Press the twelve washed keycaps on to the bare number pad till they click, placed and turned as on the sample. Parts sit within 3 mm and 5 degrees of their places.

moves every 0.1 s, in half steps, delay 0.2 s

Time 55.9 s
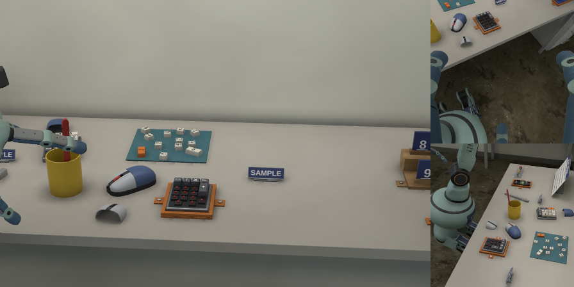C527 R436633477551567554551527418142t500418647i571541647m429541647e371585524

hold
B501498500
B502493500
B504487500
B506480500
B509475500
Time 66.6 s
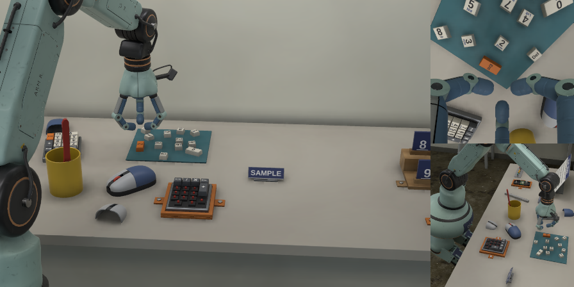C527 R462689627500600500506500400024t500480633i517510632m483510632e431587556

R496540536500508500500
R495558532500510500500
R497552518500508500500
R499534506
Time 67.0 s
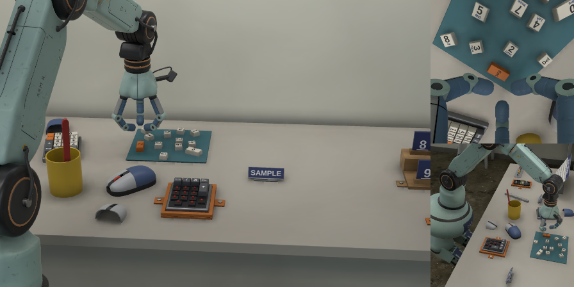C527 R461693632500600500503500400024t500480633i517510632m483510632e432591560

R500516502502502498500
hold
hold
hold
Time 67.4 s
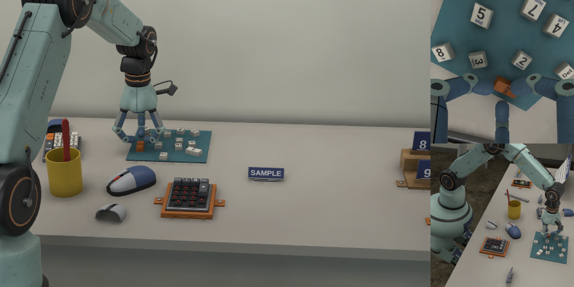C527 R461702635500600500499500400024t500480633i517510632m483510632e433595564

R500510498500498500500
R500518498
R500518500
R502510500
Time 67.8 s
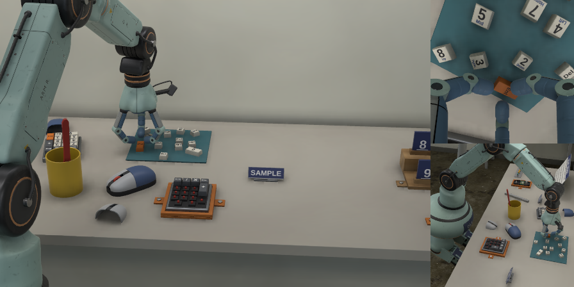C527 R461702635500600500500500400024t500480633i517510632m483510632e433595564

R500506500
R500502500
hold
hold
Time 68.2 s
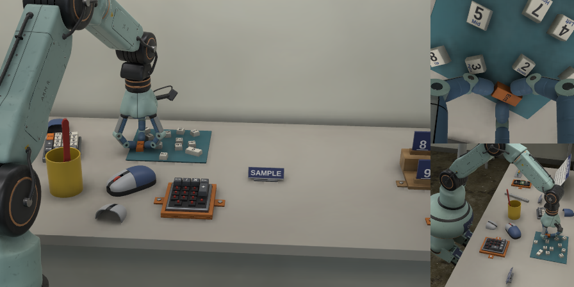C527 R461705635500600500500500400024t500480633i517510632m483510632e433596565

Rt500506500i496498500m504498500
hold
Ri496498500m504498500
Rt500500499i499500500m501500500
Ri498499499m502499499
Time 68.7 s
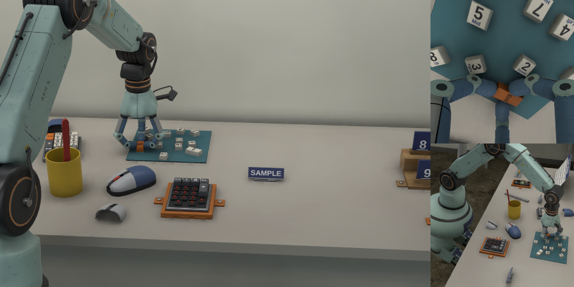C527 R461705635500600500500500400018t500484633i515509633m485509633e433597565

Ri498499498m502499498
R500494500
R500484500
R501472496502490498500
R503464492509474495500
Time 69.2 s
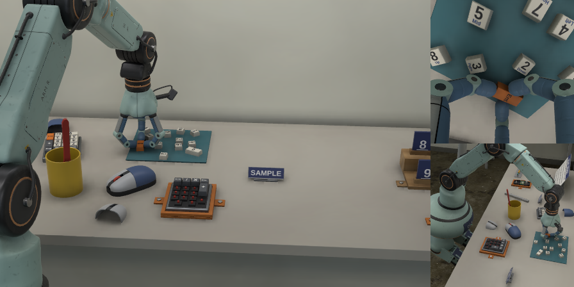C527 R461704635500600500500500400019t500483632i516509633m485508633e433596565

R510456479518454491500t500501500
R517448458525434484500
R526448440528422476500
R533456426526416466500
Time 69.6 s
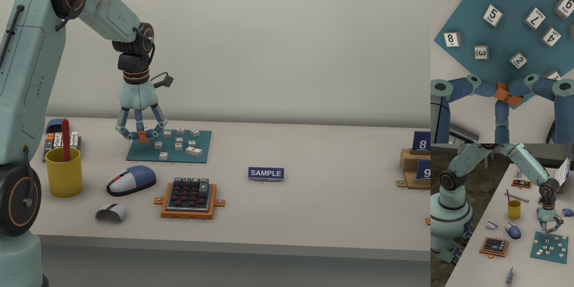C527 R462696632504599510525509404019t500483632i516509633m484509633e431590559

R535466423519418461500
R535474425511422459500
R537482425501424460500
R540486421489422460500
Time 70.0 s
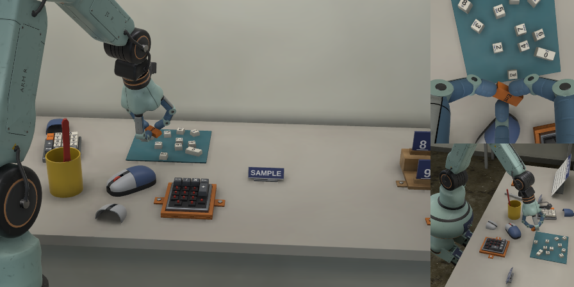C527 R470686617516593533578509438018t500483632i516509633m484509633e426575539

R540490419480420460500m501500499
R542496418476418461500i498500499
R542500418472418463500
R542502418469420464500m502499499
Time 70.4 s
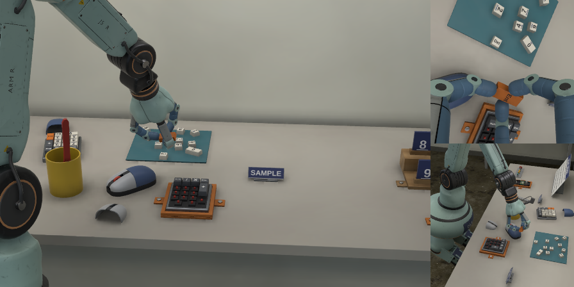C527 R478683600522590537597479492018t500484632i515508632m484509633e422570527

R542508418465418470500i499500500
R542512420459416479500
R544518422455416490500
R543522426455416501500
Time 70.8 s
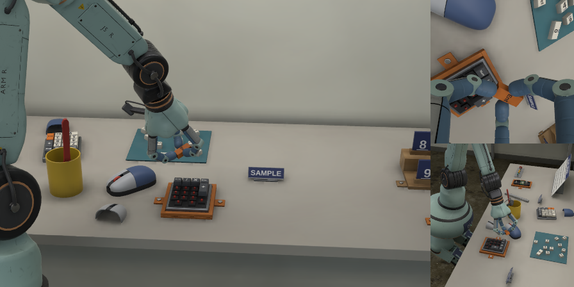C527 R488684582524593529576463554018t500484632i515509633m484509632e420569523

R540528432458420507500i498499499
R531530446465432512500
R522530465473448516500
R513524482481466515500
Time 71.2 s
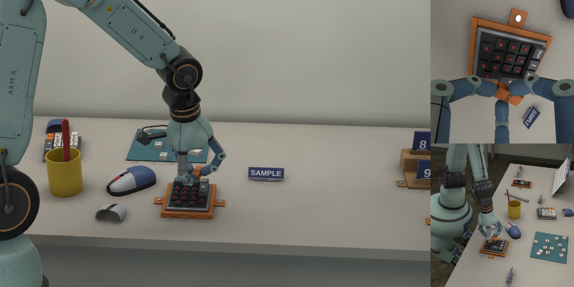C527 R496689566511599511530486594018t500484632i515509633m484508632e428571526

R505516493488482510500
R500508498495492503500
hold
hold
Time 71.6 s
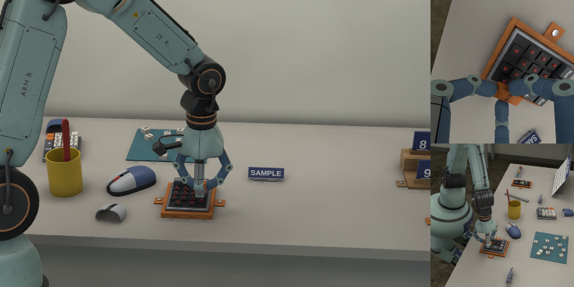C527 R498694562500600500509500600018t500484632i515509633m484508632e438575531

hold
R501508496500502500500
R499516492
R499520494500502500500
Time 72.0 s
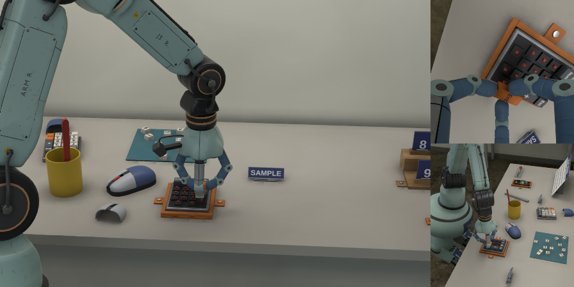C527 R498694562500600500508500600018t500484632i515509633m484508632e438575531

R500518498
R500516500
R500512500
R500506500
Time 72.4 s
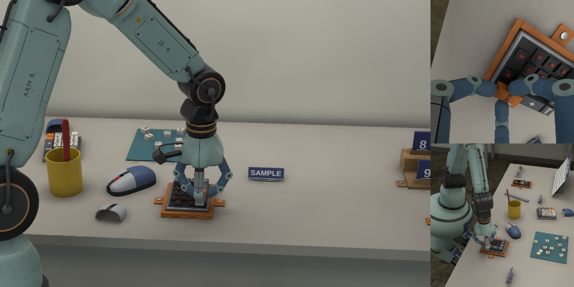C527 R498698561500600500509500600018t500484632i515509633m484508632e440576532

R500502500
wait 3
Ri499500499
Rt500498500i500500499m500501500
Rt500497500i501501500m499501500
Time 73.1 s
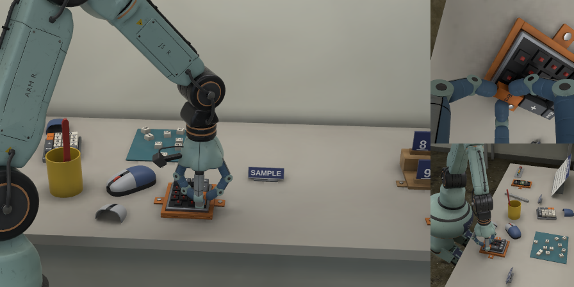C527 R498700561500600500509500600018t500484632i515509633m484508632e441576533

Rt500496500i502501500m498502500
hold
Rt500499500m499501500
R500496500
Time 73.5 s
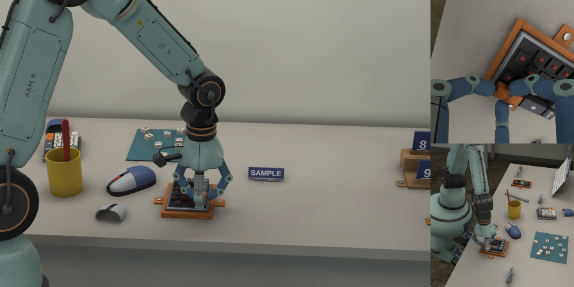C527 R498700561500600500509500600021t500481632i516509632m484509632e441576533

R500486500
R499486504
R500492512
R500498514
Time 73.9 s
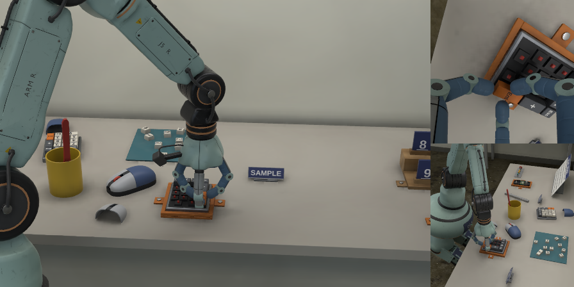C527 R498698561500600500509500600024t500480632i517510633m483510632e440576532

R501500508
hold
hold
Rt500505500i495498500m504498500
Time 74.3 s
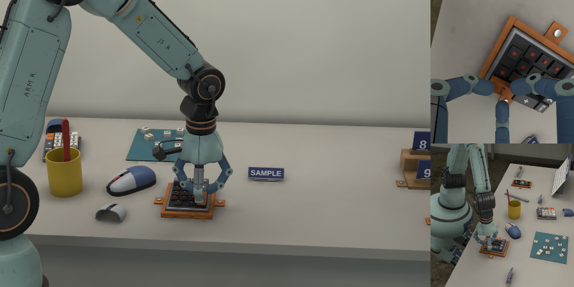C527 R498697563500600500509500600024t500480632i517510633m483510632e440576533

hold
Rt500505500m504497500
Rt500504500i496497500m504497500
Rt500504500i496497500m504497500
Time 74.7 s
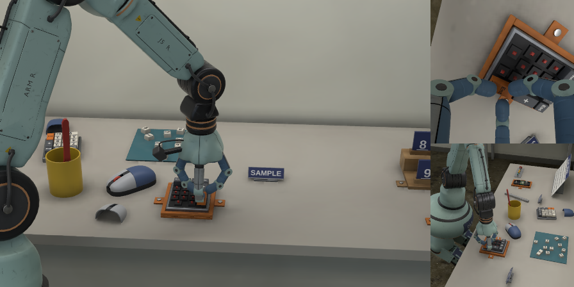C527 R498697563500600500509500600016t500484632i514508633m486509633e440576533

Rt500504500i496497500m504498500
Rt500504500i495497500m504498500
Rt500504500i495497500m504498500
Rt500504500i495497500m504498500
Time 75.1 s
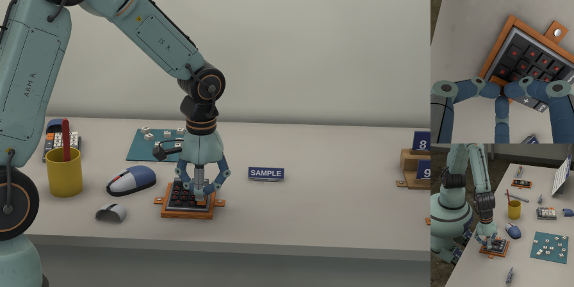C527 R498697563500600500509500600006t500489632i510505633m490506633e440576533

Rt500505500m504497500
Rt500502499i496498497m503498498
R500502500t500503498i495497496m504498497
R500504500m504498497
R500508500t500503498
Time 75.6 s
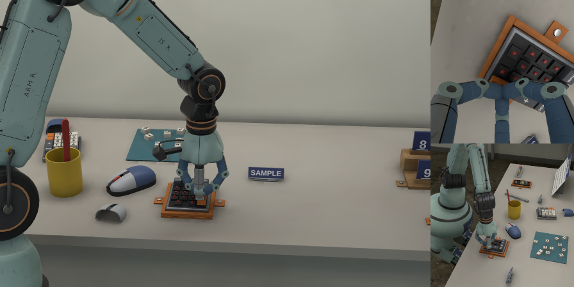C527 R498697563500600500509500600000t500492633i506504634m493504633e440576533

R500512500i495497497
R500516500
R500520500t500510493i486492489m513493490
R500522498t500517487i478487478m522488479
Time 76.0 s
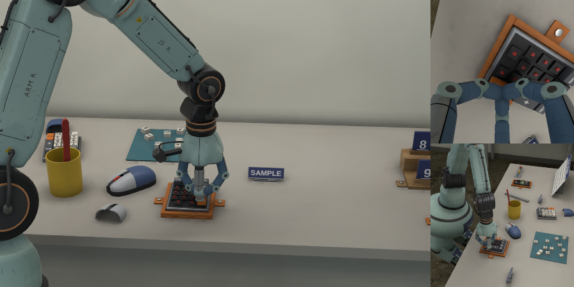C527 R498698563500600500509499600000t500492632i506503633m493504633e440576533

R500524498t500521483i474485472m526485473
R502522498t500519485i475485474m524486475
R502518498
R502500498
R502482498
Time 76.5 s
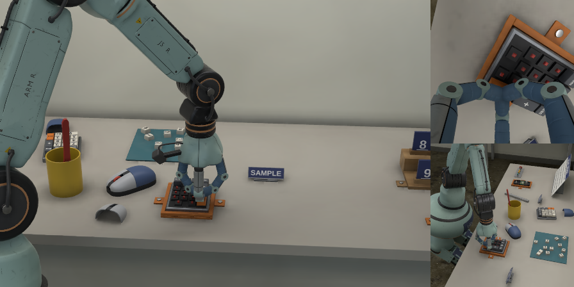C527 R498699563501600501509499600000t500494631i505503631m494503631e441577534

R500480498
Ri475486473
Ri475486472
Rt500519483
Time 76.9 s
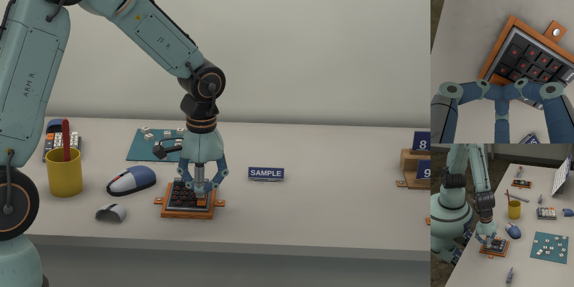C527 R498696563500600500509500600000t500494632i505503632m494503632e439576533

R500498502t500518484i475486473
R498492512508494489500t500512489i482490481m517491482
R498484526518488479500t500497498i499500495m501500495
R493478552528478466500t500486500i511507500m489507500
R491476580533468459500t500485501i513509501m488508501
